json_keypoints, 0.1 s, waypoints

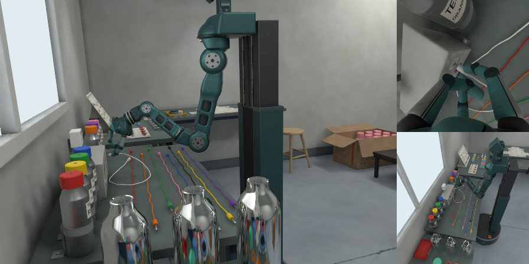R 518 -136 101, 44 -4 -89, -89 9 -45, 20, tips 0 29 106, 8 5 150, -14 8 152. Base. Camera 497 1277 447, -25 -95 -20, -96 26 -5
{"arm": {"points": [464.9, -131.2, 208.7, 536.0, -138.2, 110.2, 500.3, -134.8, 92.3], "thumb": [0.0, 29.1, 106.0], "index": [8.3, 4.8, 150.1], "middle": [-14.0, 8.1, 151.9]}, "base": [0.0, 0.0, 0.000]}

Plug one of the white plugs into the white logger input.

{"arm": {"points": [466.3, -131.2, 209.2, 531.7, -137.4, 108.0, 508.9, -135.3, 96.4], "thumb": [0.0, 29.1, 105.0], "index": [6.3, 3.8, 146.1], "middle": [-15.0, 9.1, 151.9]}}
